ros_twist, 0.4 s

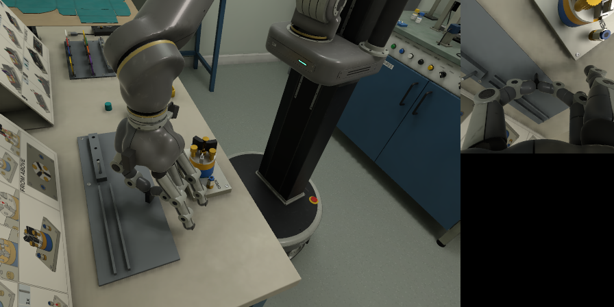R 691 239 889, -1 0 -100, -57 82 0, 2, tips 0 -15 158, 30 97 175, 0 11 160, -30 97 175. Base. Camera 841 601 1357, -51 -55 -66, -81 56 16

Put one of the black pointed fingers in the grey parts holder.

twist: {linear: {x: 0.002, y: 0.000, z: -0.006}, angular: {x: 0.00, y: 0.00, z: -0.01}}
gripper: {position: 0.000}
thumb: {thumb_x: 0.000, thumb_y: 0.000, thumb_z: 0.000}
index: {index_x: 0.000, index_y: 0.000, index_z: 0.000}
middle: {middle_x: 0.000, middle_y: 0.000, middle_z: 0.000}
ring: {ring_x: 0.000, ring_y: 0.000, ring_z: 0.000}
cmd_vel: {linear: {x: 0.000, y: 0.000}, angular: {z: 0.000}}
